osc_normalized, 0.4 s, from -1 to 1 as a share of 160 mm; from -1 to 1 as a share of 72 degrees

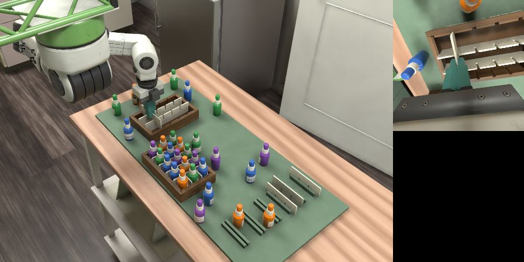R 617 207 85, 0 0 -100, 100 4 0, 2. Base. Camera 63 -747 992, 46 58 -67, 78 -62 0

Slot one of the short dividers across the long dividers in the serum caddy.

[0.004, 0.003, -0.127, 0.000, 0.000, 0.000, 1.00, 0.000, 0.000, 0.000]
